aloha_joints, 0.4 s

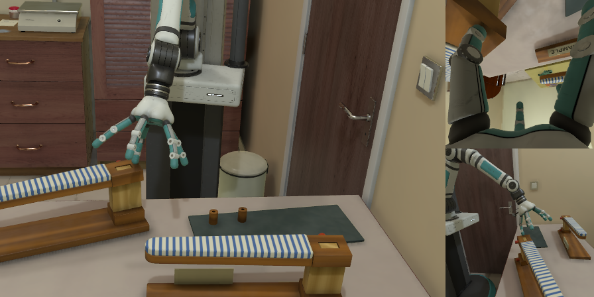R joints -4 24 103 -17 23 -7, 719 15 1027, 53 -8 -85, 79 42 45, 158, tips 0 -90 147, 112 -37 129, 53 73 147, -53 73 147, -112 -36 129. Torso joints 677. Base. Camera 1856 264 1629, -90 -5 -44, -9 99 6
[-0.064, 0.417, 1.792, -0.290, 0.395, -0.114, 1.00, 0.000, -0.090, 0.147, 0.112, -0.037, 0.129, 0.053, 0.073, 0.147, -0.053, 0.073, 0.147, -0.112, -0.036, 0.129, 0.677, 0.000, 0.000, 0.000]

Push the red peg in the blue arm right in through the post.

[-0.068, 0.429, 1.799, -0.307, 0.379, -0.093, 1.00, 0.000, -0.090, 0.147, 0.112, -0.037, 0.129, 0.053, 0.073, 0.147, -0.053, 0.073, 0.147, -0.112, -0.036, 0.129, 0.677, 0.000, 0.000, 0.000]
